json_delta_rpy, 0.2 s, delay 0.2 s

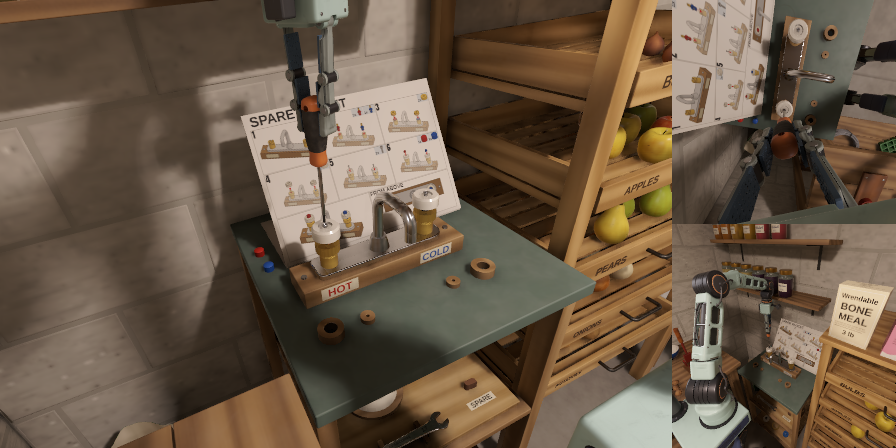R 536 162 307, 0 1 -100, -91 -41 -1, 31. Base. Camera 24 357 474, 78 -32 -54, -43 -90 -8

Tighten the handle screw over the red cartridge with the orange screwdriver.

{"arm": {"position": {"x": 0.5, "y": 1.6, "z": 0.6}, "rotation": {"roll": -0.1, "pitch": -0.3, "yaw": 25.6}, "grip": 0.00}}
